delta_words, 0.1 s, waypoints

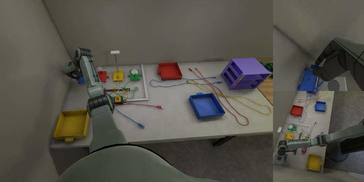R -429 649 642, -6 96 26, -100 -7 2, 2, tips 19 40 148, 22 69 150, 8 54 76, -13 51 68. Base. Head -17 51. Camera 720, 0 78 62, 100 0 0

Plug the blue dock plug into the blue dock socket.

R near 1 close 2t501506499i501494498m500500500r500499501 B500500500 E501500
